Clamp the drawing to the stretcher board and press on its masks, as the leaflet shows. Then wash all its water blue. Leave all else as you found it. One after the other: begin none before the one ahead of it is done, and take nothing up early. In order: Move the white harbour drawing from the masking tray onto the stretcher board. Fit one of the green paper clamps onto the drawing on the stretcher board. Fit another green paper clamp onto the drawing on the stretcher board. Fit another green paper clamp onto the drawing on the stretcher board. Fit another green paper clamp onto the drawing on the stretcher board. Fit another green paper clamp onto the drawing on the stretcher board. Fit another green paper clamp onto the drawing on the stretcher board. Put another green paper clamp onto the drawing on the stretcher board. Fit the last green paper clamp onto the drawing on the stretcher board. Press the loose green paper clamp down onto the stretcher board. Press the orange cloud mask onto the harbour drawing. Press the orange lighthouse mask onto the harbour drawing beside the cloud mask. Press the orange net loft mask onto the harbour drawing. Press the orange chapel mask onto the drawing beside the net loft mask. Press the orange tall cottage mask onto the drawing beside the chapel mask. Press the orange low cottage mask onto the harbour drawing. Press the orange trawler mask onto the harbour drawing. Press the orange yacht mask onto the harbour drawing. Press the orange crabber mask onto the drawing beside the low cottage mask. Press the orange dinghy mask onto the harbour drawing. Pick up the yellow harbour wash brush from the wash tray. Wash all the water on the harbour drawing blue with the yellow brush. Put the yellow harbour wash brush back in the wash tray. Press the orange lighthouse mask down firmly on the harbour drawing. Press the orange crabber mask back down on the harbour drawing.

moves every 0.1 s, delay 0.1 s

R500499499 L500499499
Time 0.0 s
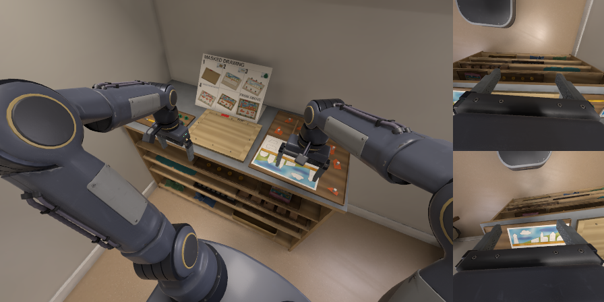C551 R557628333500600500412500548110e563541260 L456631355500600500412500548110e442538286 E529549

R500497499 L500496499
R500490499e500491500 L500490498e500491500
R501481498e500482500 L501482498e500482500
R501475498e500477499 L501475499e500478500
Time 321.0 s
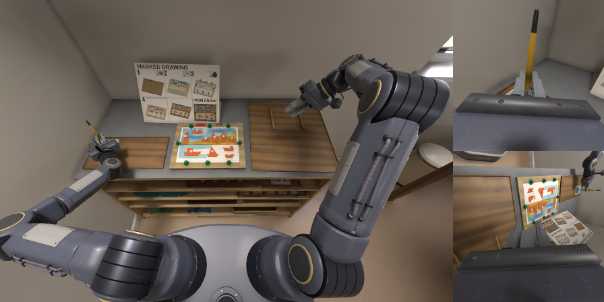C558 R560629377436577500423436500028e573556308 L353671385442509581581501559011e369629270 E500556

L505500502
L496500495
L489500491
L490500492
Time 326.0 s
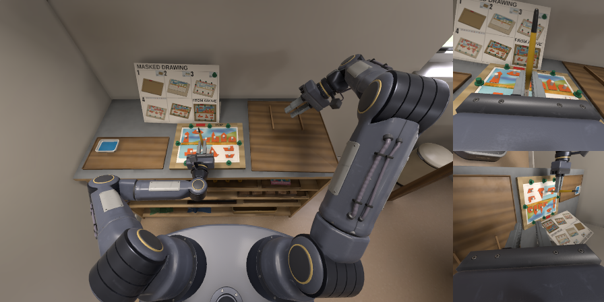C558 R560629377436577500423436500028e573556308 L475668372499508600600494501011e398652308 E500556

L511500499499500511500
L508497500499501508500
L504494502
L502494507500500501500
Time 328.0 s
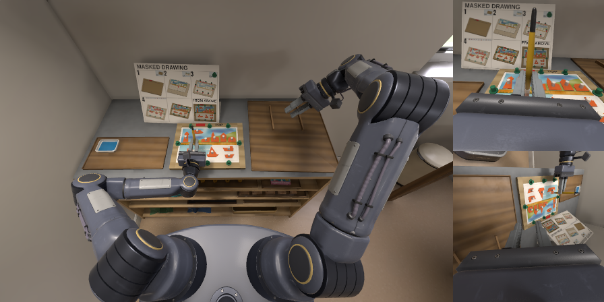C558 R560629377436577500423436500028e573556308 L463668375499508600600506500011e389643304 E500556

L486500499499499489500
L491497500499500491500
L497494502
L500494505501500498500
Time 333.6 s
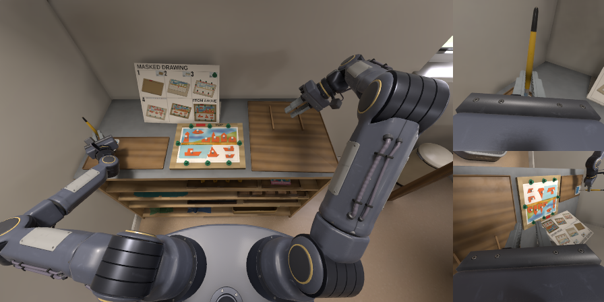C558 R560629377436577500423436500028e574556308 L350668384442509581581500558011e368631266 E500556

L503512498
L508504502
L513501507
L512501507500501499500
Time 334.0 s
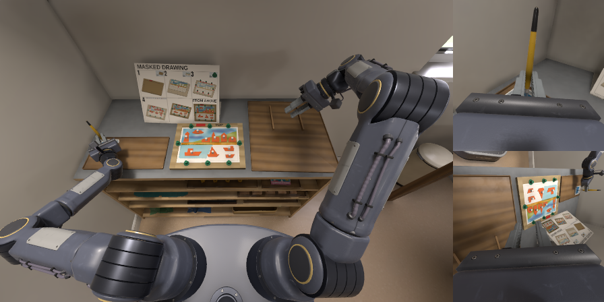C558 R560629377436577500423436500028e573556308 L353671385441508581581501559011e369634269 E500556

L505501502
L495501495
L488501490
L483501486
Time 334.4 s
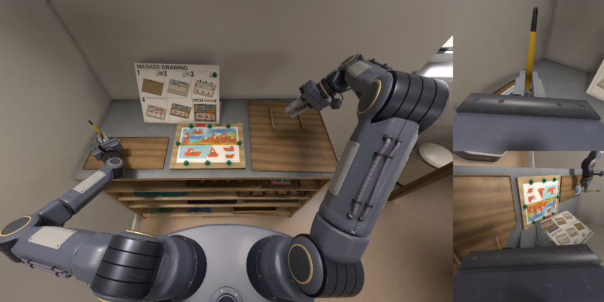C558 R560629377436577500423436500028e573556308 L353671385443508581582499558011e369634268 E500556

L484501486e497494490
L489501491
L496501497
L505501503
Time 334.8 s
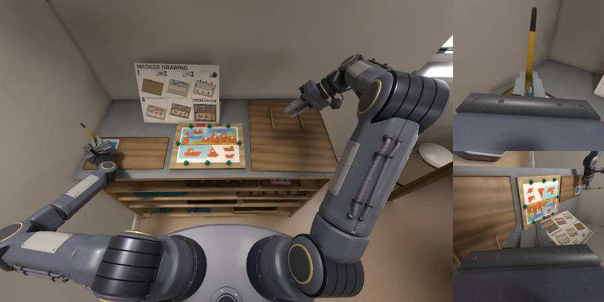C558 R560629377436577500423436500028e573556308 L348671381443508581582499558011e368632264 E500556

L512501508
L518501511
L518501511
L513501507
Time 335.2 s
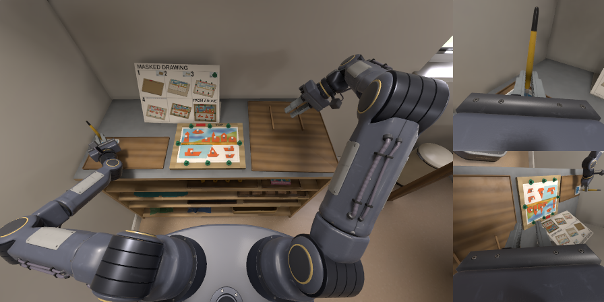C558 R560629377436577500423436500028e573556308 L353671385442508581581501558011e369633269 E500556

L505501502
L495501495
L488501490
L483501486
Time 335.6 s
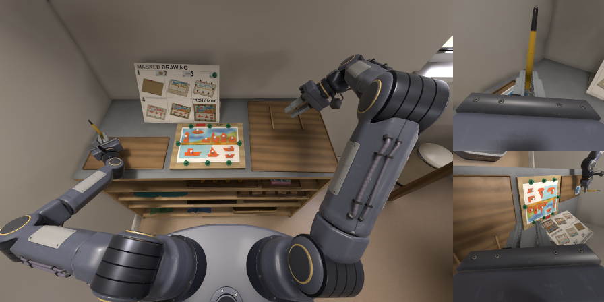C558 R560629377436577500423436500028e573556308 L352671385443508581582499558011e369634268 E500556

L484501487
L489501491
L497501496
L505501503
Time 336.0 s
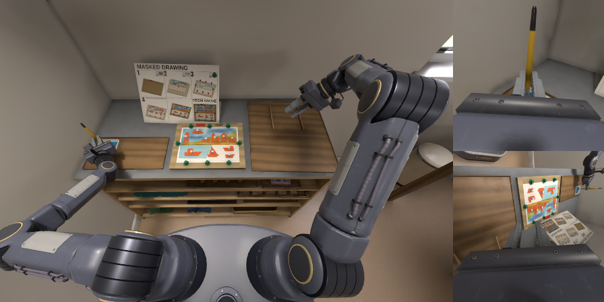C558 R560629377436577500423436500028e573556308 L347671381443509581582499558011e368632264 E500556

L513501508
L518501511
L518501511
L512501507
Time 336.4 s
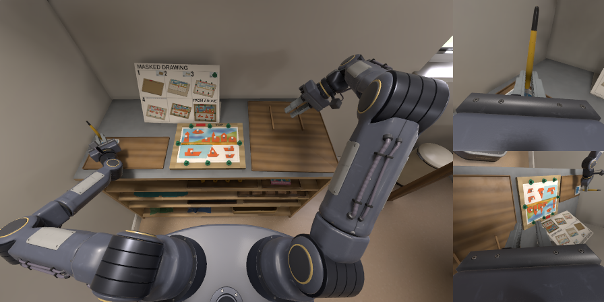C558 R560629377436577500423436500028e573556308 L353671385442508581581501559011e369634268 E500556

L505501502
L496501495
L489501490
L484501487
